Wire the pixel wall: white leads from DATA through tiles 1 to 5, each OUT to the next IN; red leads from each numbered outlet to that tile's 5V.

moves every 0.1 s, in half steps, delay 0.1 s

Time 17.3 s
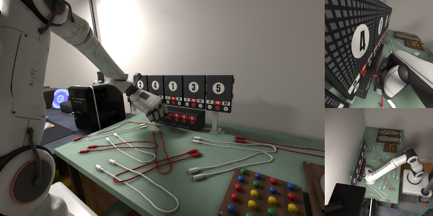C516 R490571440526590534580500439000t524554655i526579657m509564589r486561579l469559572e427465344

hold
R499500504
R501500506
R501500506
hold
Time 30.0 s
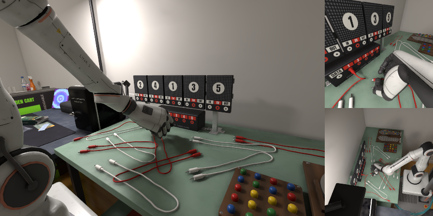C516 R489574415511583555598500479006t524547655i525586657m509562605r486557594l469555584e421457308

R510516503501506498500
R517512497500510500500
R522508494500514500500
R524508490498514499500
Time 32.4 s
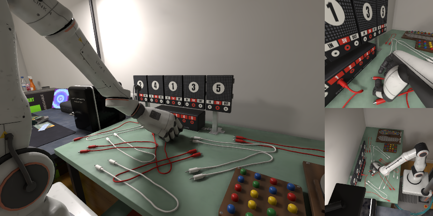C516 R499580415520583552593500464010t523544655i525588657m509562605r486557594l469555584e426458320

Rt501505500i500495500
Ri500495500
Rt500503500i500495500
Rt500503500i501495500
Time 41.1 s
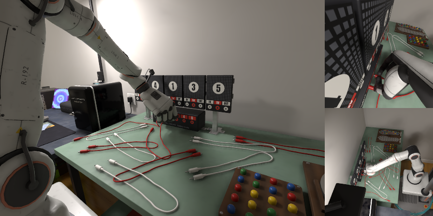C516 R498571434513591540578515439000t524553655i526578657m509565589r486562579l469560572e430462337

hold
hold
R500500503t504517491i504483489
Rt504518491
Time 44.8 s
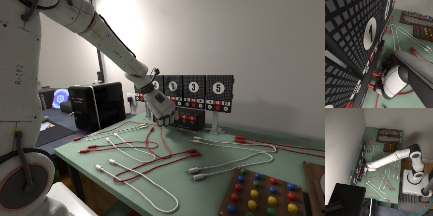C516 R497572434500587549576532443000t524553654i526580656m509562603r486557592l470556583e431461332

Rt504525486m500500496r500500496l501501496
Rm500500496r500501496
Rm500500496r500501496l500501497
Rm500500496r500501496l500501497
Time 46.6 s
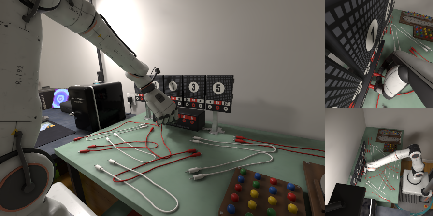C516 R498572435500588548575532442000t523555653i526581656m510564590r486560580l469559572e431461333

R506492516
hold
hold
R501496516
R500498517
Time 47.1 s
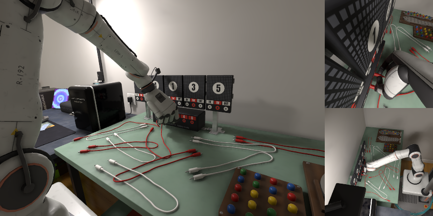C516 R498572435501587549575532442000t521555653i526581656m510564590r486560580l469559572e432462334

R504496515500496500500
R506494512
R506490512
R506488512
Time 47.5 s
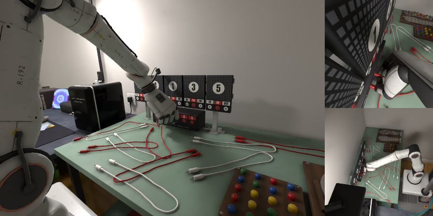C516 R498572435500587549575532443000t521555653i526580656m510564590r486560580l469559572e432462334

R502488514
R501490516
R501492516
R502494514
hold
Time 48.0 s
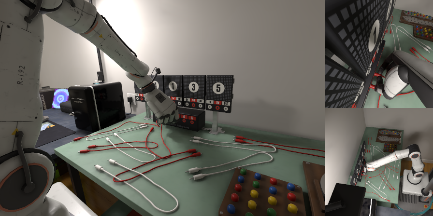C516 R498572435500587549575532442000t521555653i526581656m510564590r486560580l469559572e432462334

hold
R500494510
R498496506
R497496500
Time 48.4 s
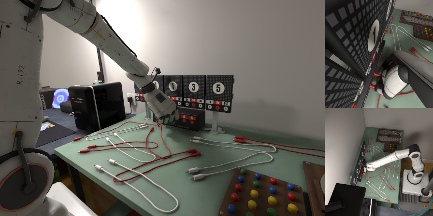C516 R498572435500587549575532443000t522555653i526581656m510564590r486560580l469559572e432462334

R497498498
R499498502
R501498506
hold
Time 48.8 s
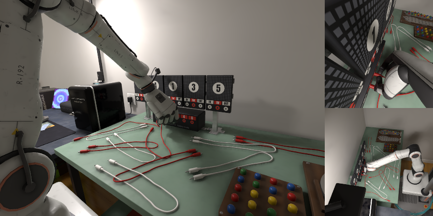C516 R498572435500587549576532443000t523555653i526580656m510564590r486560580l469559572e431461333

R501498506
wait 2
Rt503513494i503486493
Rt501500500i500499500
Rt500499500i500501500
Rt500498500
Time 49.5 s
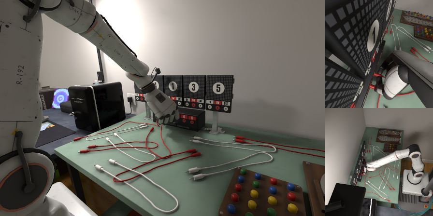C516 R498572435500587549576532443000t522554653i526581657m510564590r486560580l469559572e432461333

Rt500498499i500501499
hold
Rt501499500
Rt501500500
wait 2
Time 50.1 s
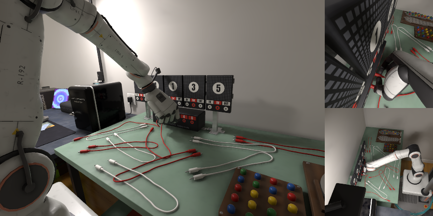C516 R498572436500587549576532444001t522552653i525584656m510564590r486560580l469559572e432461334

hold
Ri500499499r501500500l499500500
R497498498
R493494495
R488488489i500499500r499500500l501500500
R482484480
R473480469
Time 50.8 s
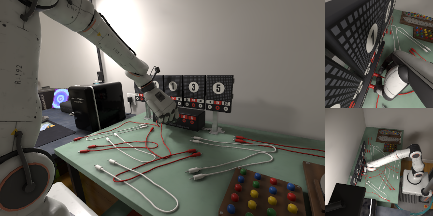C516 R497570434500587549576532444001t522552653i525584656m510564590r486560580l468559572e431461332

R462478453
R455478446501498496500t501499501i500501500m500498506r500499502l500500503
R452476446502494487500t501498501m500498510r500498509l501497507
R453484456502490477500m499498511r500499507l502495506
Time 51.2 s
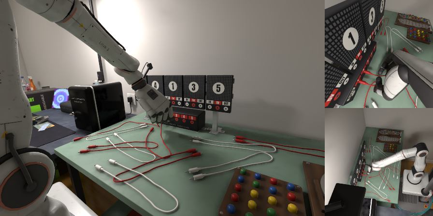C516 R490565424502587550578530445001t523551653i526583656m510563593r486559581l468559574e426458321

R455496470502484467500t501498501m499500504r500499504l502498506
R458518483502478462500m500500503r500500503l500501504
R461542489500474466500m500500503r500501504l500501504
R466552493499476474500i500500501m500500503r500500503
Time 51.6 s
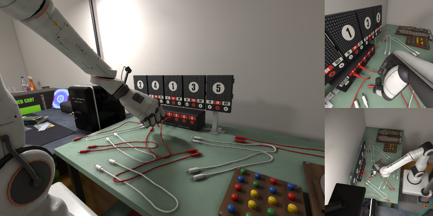C516 R481566418515584553590511457003t524549654i526584656m509561601r486558589l469556582e421457308

R473546496497482483500m500500503r500500503
R482530497497490493500m500501503l501499501
Rr500499502
R497504498500500500500r500499502
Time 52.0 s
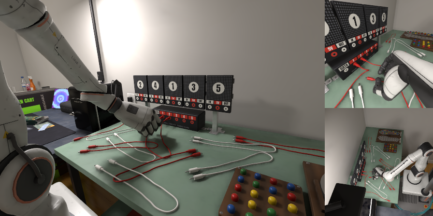C516 R477574418518583553595500467003t524549654i526585657m509561604r486558592l469556584e421457311

R498500499
hold
R500502507500498500500
R502506518498494499500
R503512530498492499500
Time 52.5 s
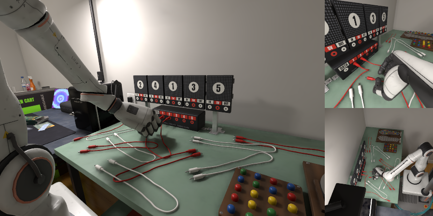C516 R477574418518583553595500468003t524549654i526585657m509562605r486557594l470555584e421457312

R503518534500492500500
R503522530500494500500
R502524518
R498522506
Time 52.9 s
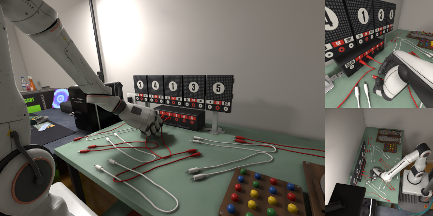C516 R478578425515583553596500474003t524549654i526585657m509562605r486557594l470555584e423458319

R497516500
R497510500
hold
Rt500500501
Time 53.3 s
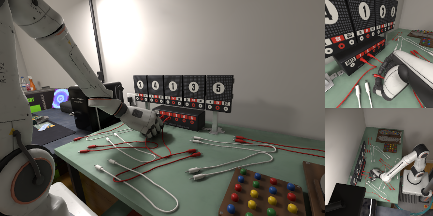C516 R479581426515583554596500474003t524549654i526584657m509562605r486557594l470555584e423458322

Ri499500500
hold
Rt499504501i500495500
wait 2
Rt499499500i500500501
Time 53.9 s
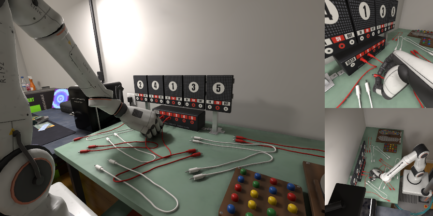C516 R478581426515583554596500474000t525552655i526581657m509562605r486557594l470555584e423458322

Rt499502499i500497499m500500499r500500499
Rt500505497i501494497m500499495r500500496l501501497
Rt500509497i502491496l501501496
Rt500508497m500500495r500500496
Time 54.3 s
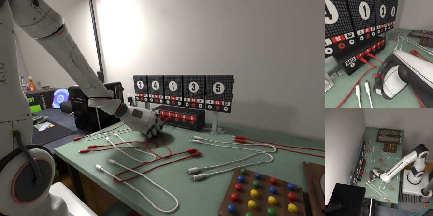C516 R479581426515583554596500474000t525552653i526579656m509562602r486557591l470556583e423458322

Rm500500495r500500496l501501496
Rt500508497r500500496
Rm500500496r500501496l501501497
Rm500500496r500501496l500501497
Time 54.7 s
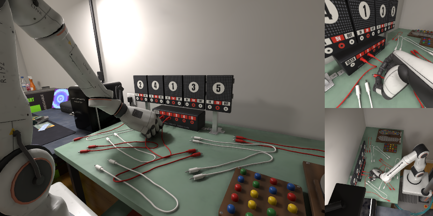C516 R478581426515583554596500474000t526553654i527579656m509562597r486557587l470557578e423458322

hold
R498504496t501512495i502488494m500501496r499501496l500501497
R497502493t501515493i502486492m500501497l500501497
R495498487i502485492m500501497r499501497
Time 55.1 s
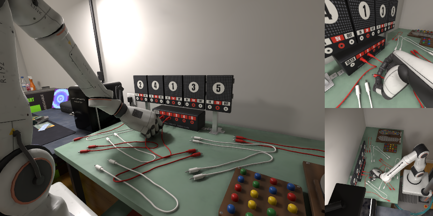C516 R478581426514583554596500474000t526553654i527579656m509562592r486558582l470558574e423458322

R492492480t501516493m500501498r500502498l500501498
R492482480t501514494i503487493
R493472485t501510496i502490495m500501498r500502499
R490462497498500499500t500507497i501493497m500501499r499502499
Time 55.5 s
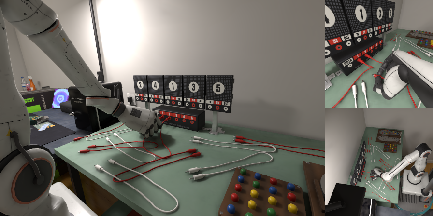C516 R478578422515583554596500474000t525553654i527579657m509564589r486560580l469560572e422458318

R483452513496502495500
R473446535493506493500t500508496i501492496
R459446554490510493500t501510495i502490495
R447448568489514495500t501512494i502489494
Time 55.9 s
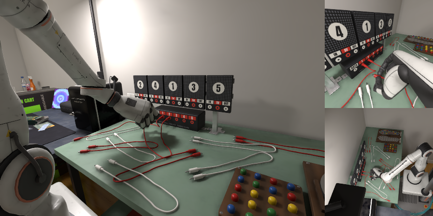C516 R474567426520584550595495471000t524553655i526579657m509564588r485561579l469560572e422457314

R440450573488518496500t502513494i503487493
R441452576489524502500t502515493i503486492
R441452576491528509500t502516492i503484491
R446456572493528513500
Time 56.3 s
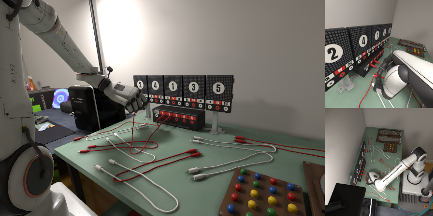C516 R463556441527588539590492456000t525553655i527579657m509564588r485561579l469560572e420460330

R453462569497526515500
R472478563500520514500
R494496557500512510500
R510508544501506506500
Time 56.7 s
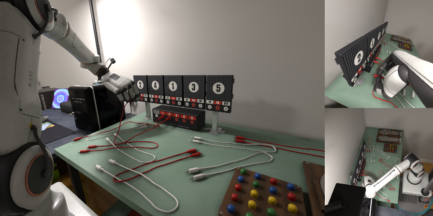C516 R455549453526591532581498442000t524553655i526578657m509564588r485561579l469560572e417467348

R512510531
R508506516
hold
Rt502512494i503488494
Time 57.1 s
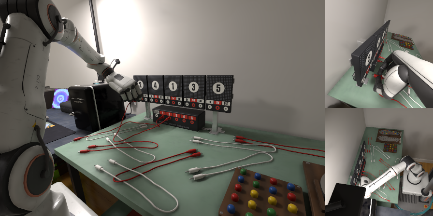C516 R458551460524592531580500440000t524553655i526578657m509564588r485561579l469560572e418471355

Rt501508496i501492496r500501499
Ri501493496
hold
hold
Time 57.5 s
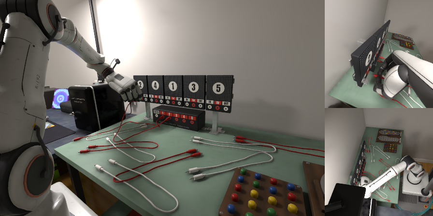C516 R458551460524592532580500440000t525553655i526578657m509564588r486562579l469560572e418470355

R497502500
hold
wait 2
R500502503504502498500
R503502507506502495500
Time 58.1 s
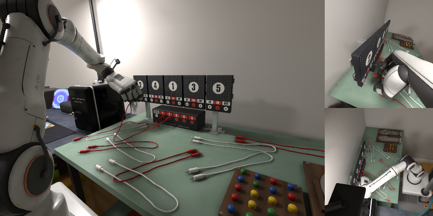C516 R458551460524592532580500440000t525553655i526579657m509564588r486562579l469560572e418471355

R504502508510504490500
R506500509513504489500
R506502509510502493500
R504500508505502496500
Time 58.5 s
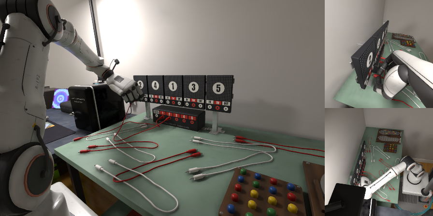C516 R460551463531587538578500438000t525553655i526579657m509564588r486562579l469560572e417471355

R501500506
R498498506
R498496503
R498496503i501492496
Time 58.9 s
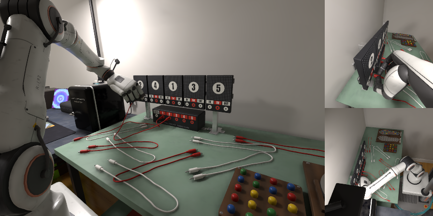C516 R460551464532586539578500437000t524553655i526579657m509564588r486562579l469560572e417471356

Rt502510495i502490495m500500501
R499504502t502512494i502489494
R500506500t502513493i502487493
R502504501t502515493i502486492
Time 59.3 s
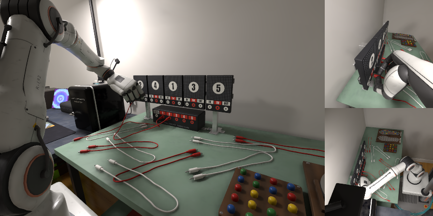C516 R461550464532586539578500437000t524553655i526579657m509564589r486562579l469560572e417471356

Rt503516492i503484491
R500500503
hold
hold
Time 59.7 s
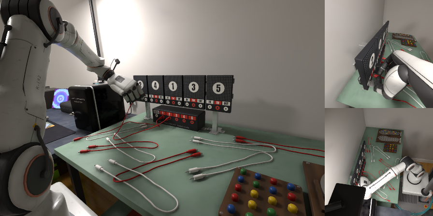C516 R461551465532586539578500437000t524554655i526579657m509564589r486562579l469560572e417472356

R500500503
R502500504
hold
R501502506
hold
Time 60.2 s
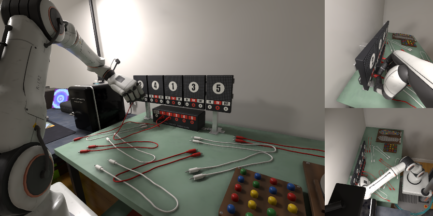C516 R461551465532586539578500437000t524554655i526579657m509564589r486562579l469560572e417472357

R500500503
hold
R500500503
Rt504517491i504483490
R502500504
R503500507
R504498508
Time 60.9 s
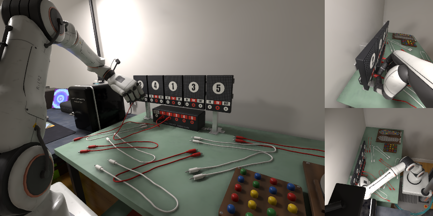C516 R461551465532586539578500437000t524554654i526579657m509564589r486562579l469560572e417472357

R504498508
hold
hold
hold
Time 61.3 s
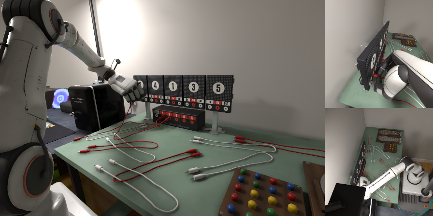C516 R461551465532586539578500437000t523554654i526579657m509564589r486562579l469560572e417472357

hold
R499500502t504513494i503487493
R497500498t501505498i501495498
R497500498t500499500i499500500
Rt499499500i499501500
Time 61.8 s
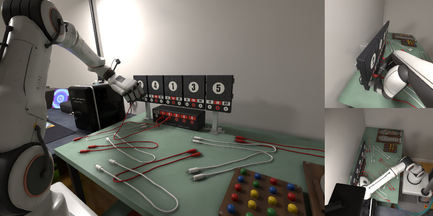C516 R461551465532586539578500437000t524554654i527579657m509564589r486562579l469560572e417472357

R496504499500498500500t500498500i500502500
Rt500497500i500503500
R497506498500496500500t500497500i500504500
R497508498500494500500i499503500m500500501r500500501l500500501
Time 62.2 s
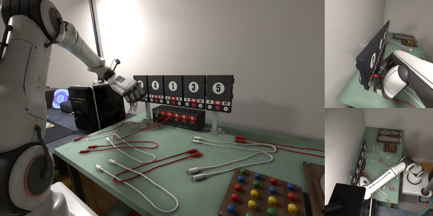C516 R461551465531586540578500438000t523551655i526581657m509564589r486562579l469560572e417472357

R495508497500494500500m500498507r500499502l500499502
R496506499t501500500m500499508r500497509l501497507
R497504498m500500508r500498505l502495507
Rm500500503r500498509l501498507
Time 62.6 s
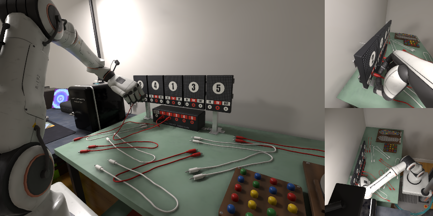C516 R461552465530586541581500441003t523549655i525584657m509563593r486561581l468559573e417471355

Rm499500503r500498507l500500504
R497500500m499500503l500501504
Rt500503500i500496499m500499507r500499504l501499504
Rt501505500i501494499m500499506
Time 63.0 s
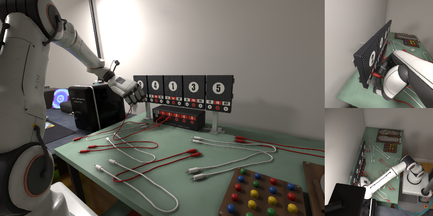C516 R461552465530586541581500441003t524550655i525584657m509563599r486557591l469556582e417471355

Rt500505500r500500501
Rt501503498i501496498m500500501r500500499l501500500
Rt502513493i503486492m500500497r500501496l501501497
Rt504523486i505477485m500499495r500500496l501501496
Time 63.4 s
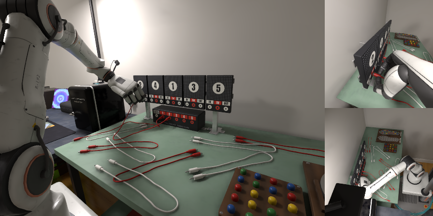C516 R461552465530586541581500441000t524552655i526581657m509561605r486557594l470555585e417471355

Rt504526485i505475484r500500496
Rt504526485i505475484m500500495r500500496l501501496
Rm500500495r500500496
Rr500501496l501501497
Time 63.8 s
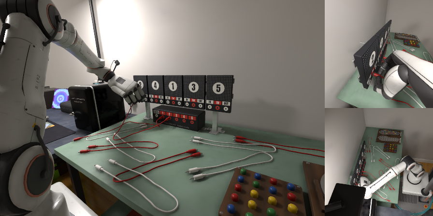C516 R461552465530586541580500441000t525554653i526579656m509561600r486557589l470556580e417471355

Rm500500496r500501496l500501497
Rm500500496r500501496l500501497
R497500500
R499498502m500501497r499501496l500501497
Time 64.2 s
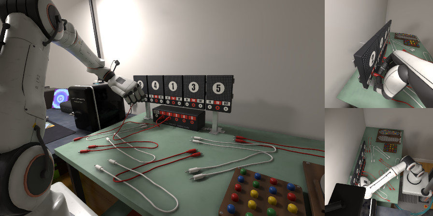C516 R461552465530586541580500441000t525555653i526579656m509561594r486558584l470558576e418471355

R501496506
R503496510m500502498r499502498l500501498
R505496513
R507496517t505525486m500502498r500502499
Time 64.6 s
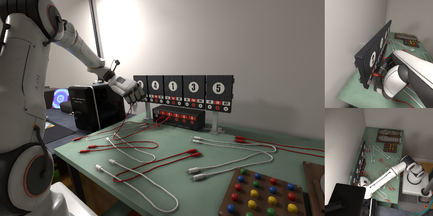C516 R461552465530587540580500440000t524555653i526580656m509562591r486559581l469559573e418471356

R509498519
R507498517
hold
R503500512
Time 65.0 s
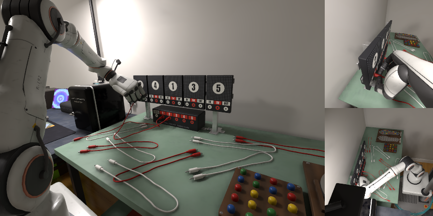C516 R462552466530586540580500440000t522555653i526580656m509564589r486560580l469559573e418472357

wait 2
R501500508
R499500504
R497500500
R496500499
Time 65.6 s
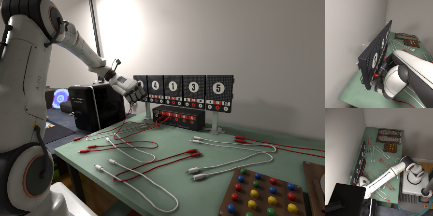C516 R462551466530586541580500440000t522555653i526580656m509564589r486560580l469559573e418472357

R499500502
R501500506
hold
R501500506
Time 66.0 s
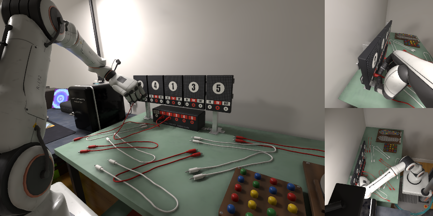C516 R462551466530586540580500440000t522555653i526580656m509564589r486560580l469559573e418471356

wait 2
Rt503513493i503486493
Rt500501500i500499500
Rt500499500i500501500
R501502506t500498500i499501500
Ri500501499
Rt501497500i500502500
